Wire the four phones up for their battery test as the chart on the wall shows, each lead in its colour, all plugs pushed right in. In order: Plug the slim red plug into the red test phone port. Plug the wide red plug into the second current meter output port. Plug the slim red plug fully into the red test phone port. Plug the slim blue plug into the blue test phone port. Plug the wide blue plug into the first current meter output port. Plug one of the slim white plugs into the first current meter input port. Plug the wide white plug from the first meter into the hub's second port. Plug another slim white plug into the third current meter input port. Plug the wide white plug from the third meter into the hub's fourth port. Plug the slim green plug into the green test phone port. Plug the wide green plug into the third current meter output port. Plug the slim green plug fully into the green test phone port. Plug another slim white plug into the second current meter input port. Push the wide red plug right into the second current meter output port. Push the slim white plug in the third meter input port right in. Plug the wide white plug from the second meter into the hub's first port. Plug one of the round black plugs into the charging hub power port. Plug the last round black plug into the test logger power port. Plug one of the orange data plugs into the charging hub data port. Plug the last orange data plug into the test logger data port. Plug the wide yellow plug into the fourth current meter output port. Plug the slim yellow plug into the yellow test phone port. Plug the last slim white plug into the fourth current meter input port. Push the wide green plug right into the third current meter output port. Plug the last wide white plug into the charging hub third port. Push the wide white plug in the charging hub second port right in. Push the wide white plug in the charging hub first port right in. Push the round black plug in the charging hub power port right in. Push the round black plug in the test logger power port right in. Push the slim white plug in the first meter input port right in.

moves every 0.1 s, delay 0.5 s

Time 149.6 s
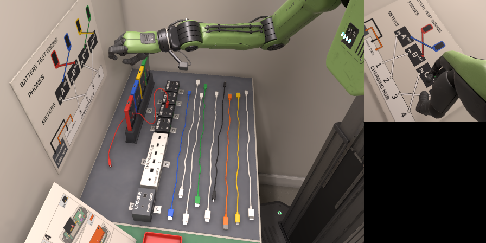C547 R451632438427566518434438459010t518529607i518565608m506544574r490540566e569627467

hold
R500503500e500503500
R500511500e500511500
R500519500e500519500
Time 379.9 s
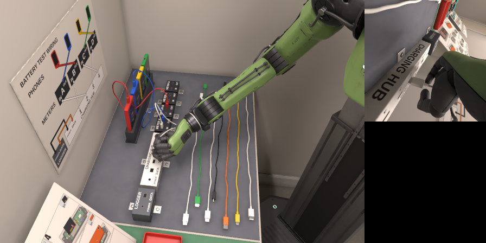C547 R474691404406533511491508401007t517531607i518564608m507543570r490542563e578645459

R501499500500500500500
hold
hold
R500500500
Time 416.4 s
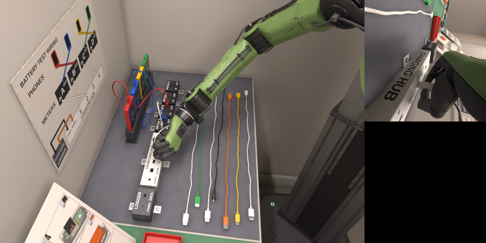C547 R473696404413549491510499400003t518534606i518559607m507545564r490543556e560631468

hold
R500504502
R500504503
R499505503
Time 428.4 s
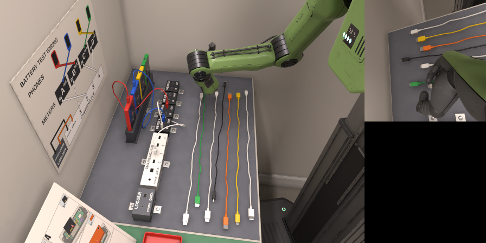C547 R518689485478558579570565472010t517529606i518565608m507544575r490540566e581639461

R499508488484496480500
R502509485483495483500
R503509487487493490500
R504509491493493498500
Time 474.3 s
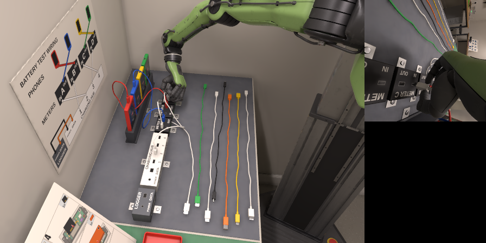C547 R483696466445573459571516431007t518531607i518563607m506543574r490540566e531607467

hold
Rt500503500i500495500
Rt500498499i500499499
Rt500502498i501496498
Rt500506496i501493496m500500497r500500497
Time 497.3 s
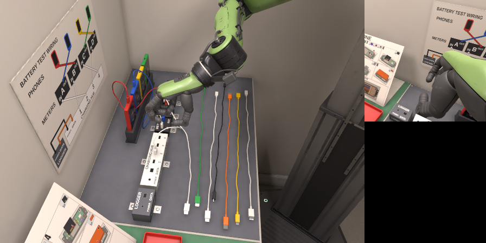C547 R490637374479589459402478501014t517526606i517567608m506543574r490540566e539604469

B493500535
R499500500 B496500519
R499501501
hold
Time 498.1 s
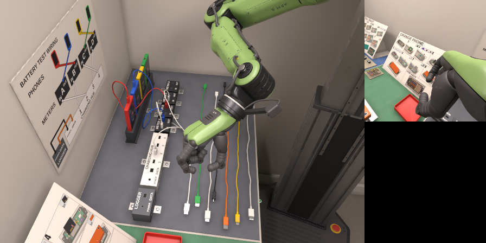C547 R508637343492589454406478473014t517526606i517567608m506543574r490540566e527604446

R500501500
R500504500e500504500
R500509500e500509500
R500514500e500514500
R500518500e500519500
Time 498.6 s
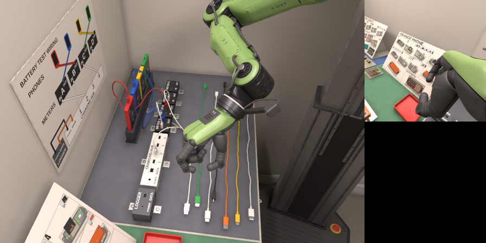C547 R508637344492589454406478473014t517526606i517567608m506543574r490540566e526603447

R501522500e501522500
R501526500e503526500
R501527500e503526500
R500525500e502524500
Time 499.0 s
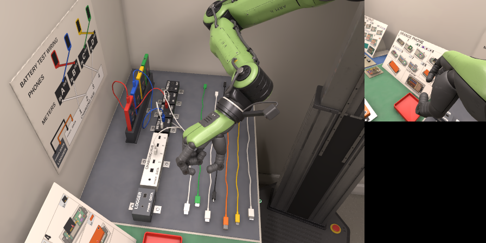C547 R508640344492589455406478473014t517526606i517567608m506543574r490540566e527605447

R500523500e500522500
R500524500e501523500
R501523500e501523500
R501523500e500522500
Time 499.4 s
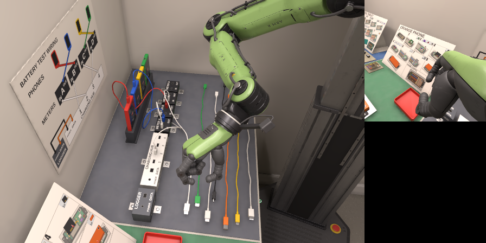C547 R508650344493589455406478473014t517526606i517567608m506543574r490540566e527614447

R501522500e500522500
R500523501e500522500
R500524500e501523500
R500524500e501523500
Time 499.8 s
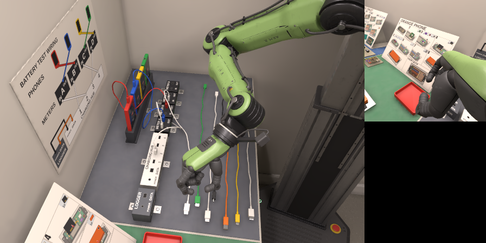C547 R508660343493589455406479473014t517526606i517567608m506543574r490540566e527625447

R501523500e500523500
R501523500e500522500
R501523500e501523500
R500523500e500522500
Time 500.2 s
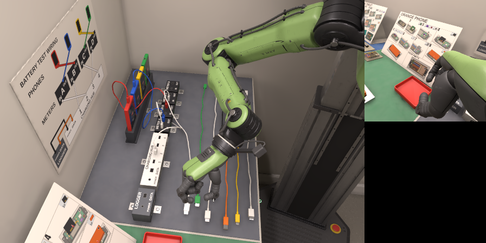C547 R508670344493589455406478473014t517526606i517567608m506543574r490540566e527635447

R500523500e500522500
R500523500e500522500
R501522500e500523500
R501520500e499521500
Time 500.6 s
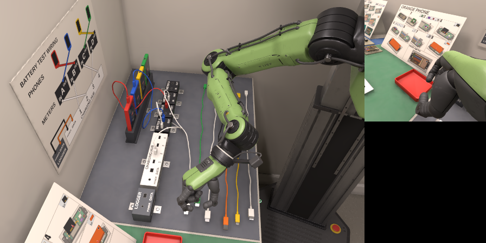C547 R508680343493589455406479472014t517526606i517567608m506543574r490540566e527645447

R501516500e497517500
R500511500e498512500
R500506500e499506500
hold
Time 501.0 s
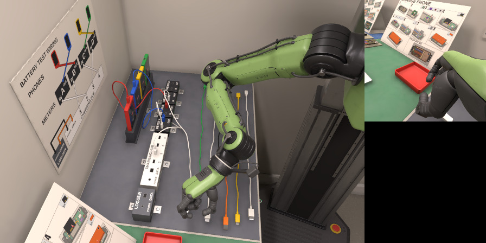C547 R508690343493589455406478473014t517526606i517567608m506543574r490540566e527655447

hold
hold
R500501503500505498500
R499502508499511495500
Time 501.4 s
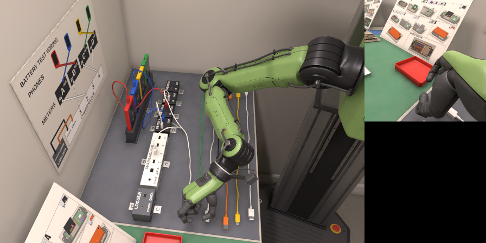C547 R508696344492589454406478473014t517526606i517567608m506543574r490540566e526662447

R498501514498517493500
R496500520499522493500
R494498524499525494500
R493498526499526495500
R491501527500526496500
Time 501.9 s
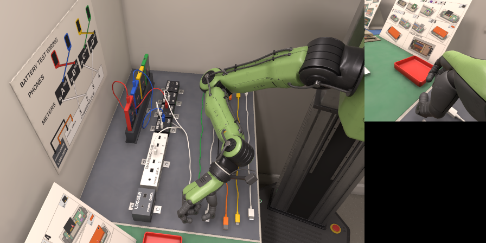C547 R508696344492589455405479475014t517526606i517567608m506543574r490540566e527663446

R491507526500525496500
R494513517500519495500
R497517508500512495500
R499512503
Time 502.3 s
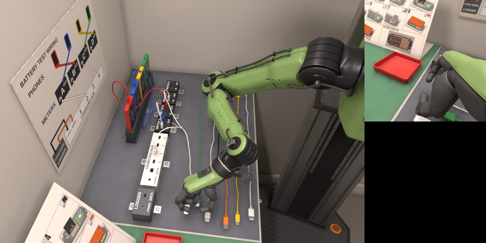C547 R506696352487589455401488505014t517526606i517567608m506543574r490540566e528665446

R500504501500502499500
hold
hold
hold
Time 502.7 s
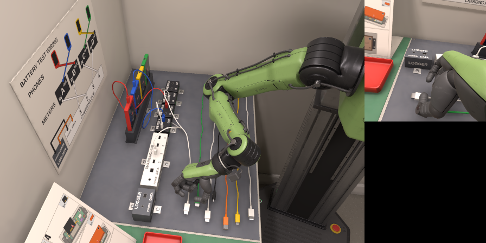C547 R503699362479589460408495538014t517526606i517567608m506543574r490540566e530668444

R499502499
R499504498501499499500
R499505497
R498505497500500499500
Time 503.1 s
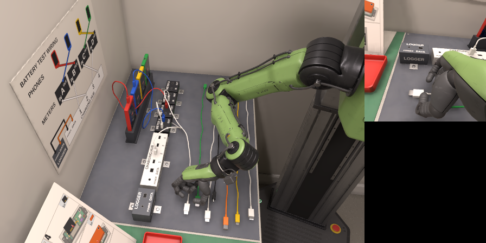C547 R502702363480590461410498543014t517526606i517567608m506543574r490540566e532671444

R498505497
R498505497500500499500
R499505498
R500505499500499499500
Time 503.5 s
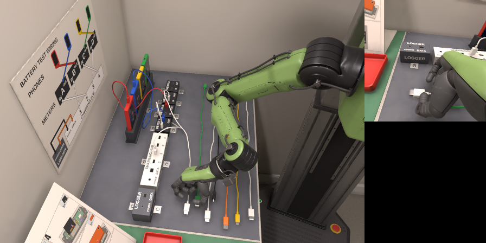C547 R502703362481590462409499542014t517526606i517567608m506543574r490540566e532671443

R500505500
R500505500
R500506500500499499500
R500506500
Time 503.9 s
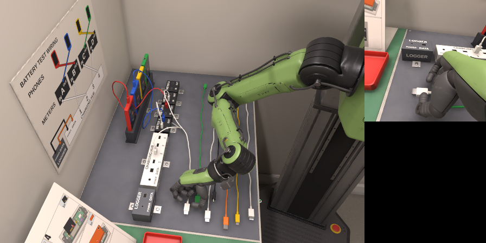C547 R501705361482591462409500542014t517526606i517567608m506543574r490540566e534673442

R500506500500499499500
R500504500
R501502500
R500500500
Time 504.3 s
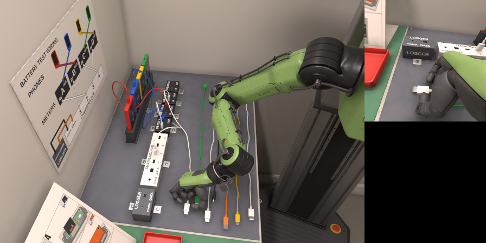C547 R501708361483591462409501542014t517526606i517567608m506543574r490540566e534673442

hold
hold
hold
hold
hold
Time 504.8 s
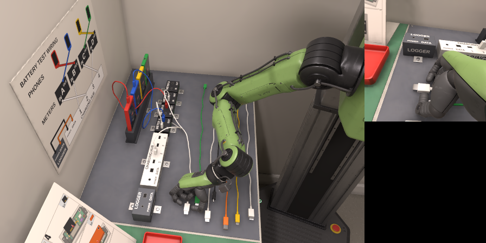C547 R501709361484591462409501540014t517526606i517568607m506543574r490540566e535674443

Rt500505500i500495500
R500500500500500500500
hold
Ri500495500
Ri500495500
Rt500502500
Rt500501499i500498499
Rt501508496i502492495m500500498r500500498
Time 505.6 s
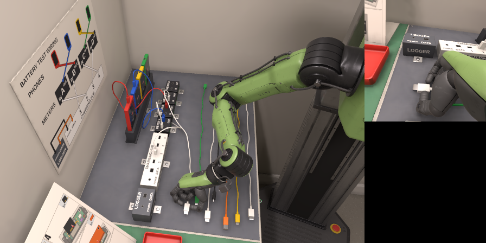C547 R501709361484591462409501541008t517530606i518564608m506543574r490540566e535674443

Rt502514492i503486491m500500497r500500497
Rt501510496i502490495m500500497
Rt500507497i501492497m500500497r500500497
Rm500500497r500500497
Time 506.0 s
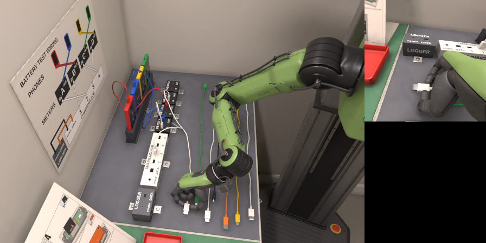C547 R501709361484591462409501541005t517531607i518561608m507543574r490540566e535674443

Rm500500497
Rt501508496i502491496m500500497r500500497
Rt500510495i502489494m500500497
Rt501508496i502491496
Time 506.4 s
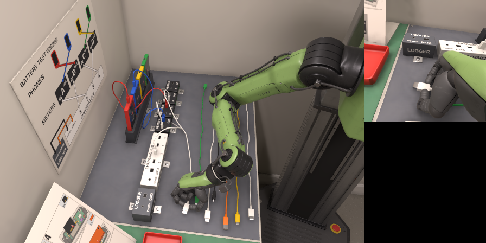C547 R501709361484591462409501541004t518533606i518560607m507543571r490540563e535674443

R500500500500499500500t500503499i500497499m500500501r500500501
R500500500501498500500t500499500i500501500m500500502
R500501500t500497501i499502500
R500502499500499500500i500502500r500500501
R500502500t500498500
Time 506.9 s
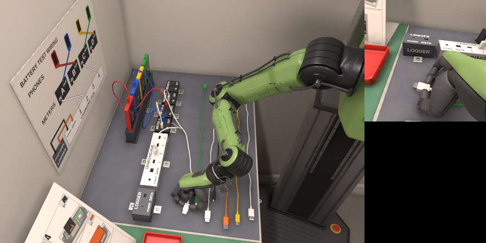C547 R501709361484591462409501541004t518533606i518560608m507543566r490540559e535674443

R500503500
Ri499502501
Ri499502501
Rt499498500
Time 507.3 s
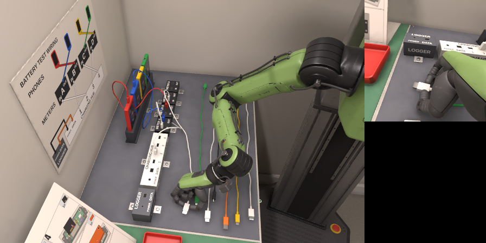C547 R501709361485591462408501539006t518531606i518561607m507543568r490540560e535673443

hold
Rt499503501i500498502m500500506r500500505
Ri500497501
Ri500496501
Rt499504500i500495500
Rt500502499i501497499
Rt501509495i502491495m500500498r500500498
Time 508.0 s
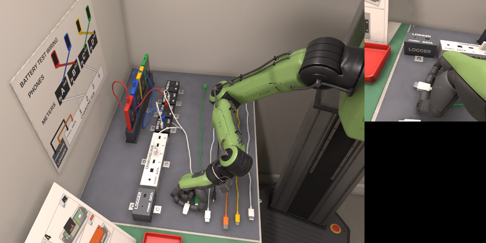C547 R501710361485591462408501538007t518530605i518562607m507543568r490540561e535673443

Rt501516491i503485491m500500497r500500497
Rt501518490i503484490m500500497
Rm500500497r500500497
Ri502483491m500500497r500500497
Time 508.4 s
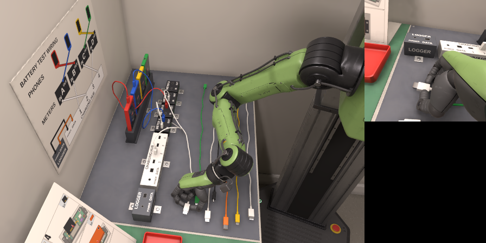C547 R501709361485591462408501538005t518532607i518561608m507543574r490540566e535673443

Rm500500497
Ri503483490m500500497r500500497
hold
R499501501501500500500m500500497r500501497
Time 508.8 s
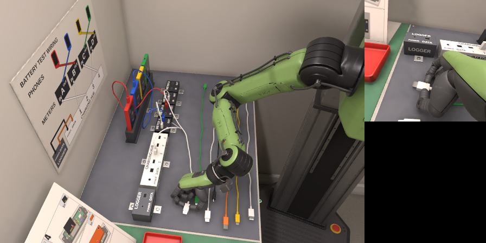C547 R501710361485591462408501538003t519533606i520560607m507543571r490540563e535673443

R498493500502496502500
R498484499504491505500
R499479498509485507500t501514492i502486492m500501498r500501499
R500480497513480508500t500509495i501491495m500501498r500501498
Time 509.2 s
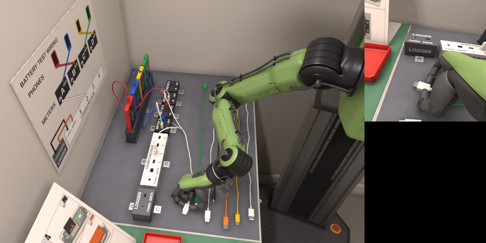C547 R501709361485591462408501538003t518533606i518560607m507543567r490540559e535673443

R500484496515478508500t500507496i500492496
R500488497516479508500m500501499r500501499
R500491498517480507500
R501493498518480507500
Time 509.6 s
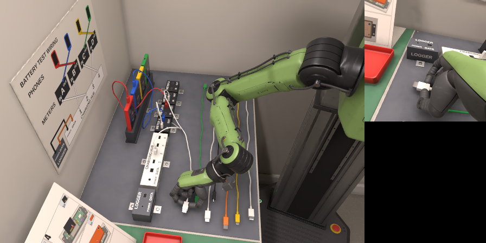C547 R501705361484592465405494530003t518533606i519560608m507543565r490541557e533671444

R500495499519481507500
R500496500519482506500
R500496500520482506500
R500496501521482506500
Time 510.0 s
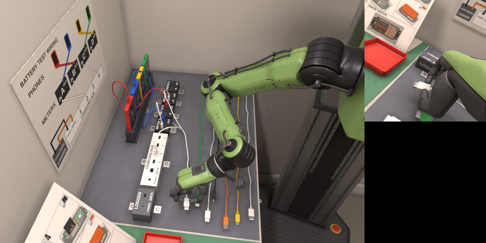C547 R500699360481596481402480496004t518533606i518560608m507545563r490543555e527665444

R501497503522484505500
R504497505522486503500
R505498505518490501500
R506499504513494499500
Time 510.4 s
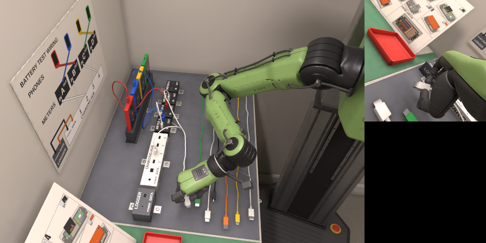C547 R500697361474596503410477463004t518533606i518560608m507545562r490543555e526665443

R504499502507498499500
hold
hold
hold
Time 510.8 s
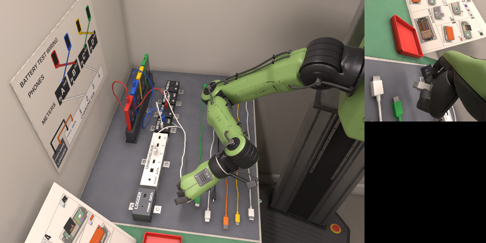C547 R501695363465590525423488438004t518533606i518560608m507545562r490543555e528669439

R500499500
R500494500e500493501
R500487500e500486501
R501481500e500480501
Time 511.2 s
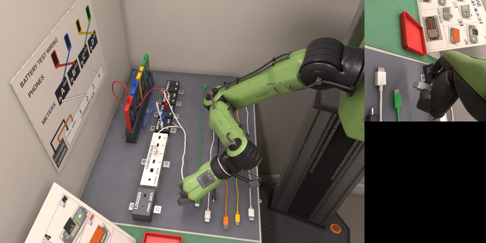C547 R502695364465588532425494435004t518533606i518560608m507545562r490543555e530673436

R501476501e499478500
R500471500e498477498
R499472500e498477498
R499477500e499477500
R500477501e500477501
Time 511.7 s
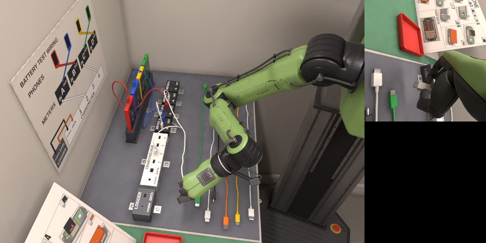C547 R502691364465588532425494435004t518533606i518560608m507545562r490543555e530670436

R500478501e500477501
R500477500e500477500
R500477500e500477500
R500476500e499477500
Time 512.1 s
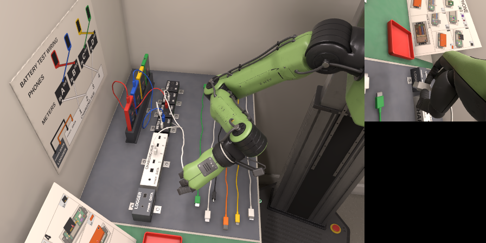C547 R502680364465588532424493435004t518533606i518560608m507545562r490543555e529660435

R500477500e500477500
R500477500e500477501
R500480500e500477502
R500486500e501480503
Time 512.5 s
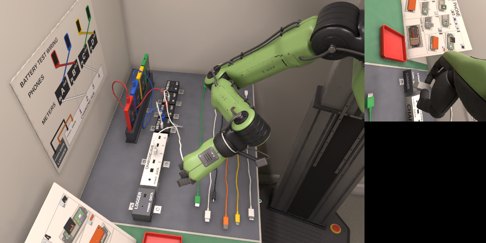C547 R502670364465588532424494435004t518533606i518560608m507545562r490543555e529650435

R500493500e501489502
hold
hold
R500499500
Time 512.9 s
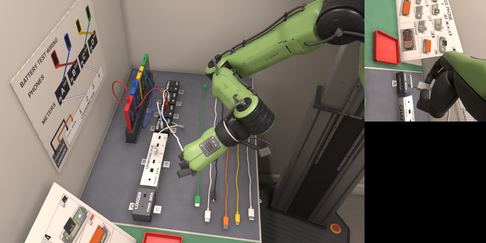C547 R502660364465588532424494435004t518533606i518560608m507545562r490543555e530640435

hold
hold
B500500496
B500500486
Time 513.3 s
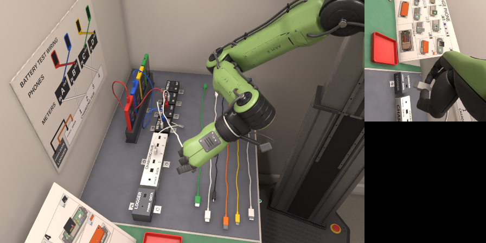C547 R502658364465588532425494435004t518533606i518560608m507545562r490543555e530635436

B500500472
R500500501 B500500458
B500500446
B500500436
R501500501 B500500429
